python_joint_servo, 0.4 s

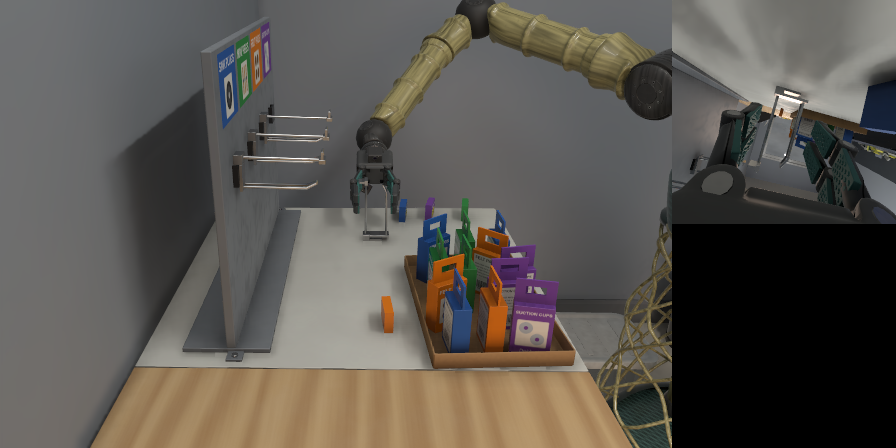R joints 168 75 -17 109 17 -35 62, 661 -477 65, 56 75 -34, -80 60 0, 66. Torso joints 555. Camera 1418 489 522, -52 -76 -38, -83 56 -1
arm.servo_j([2.937, 1.304, -0.304, 1.898, 0.300, -0.615, 1.086])
arm.gripper.move(0.066)
torso.move(0.555)

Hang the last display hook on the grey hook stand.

arm.servo_j([2.743, 1.307, -0.126, 1.891, 0.344, -0.579, 1.042])
arm.gripper.move(0.062)
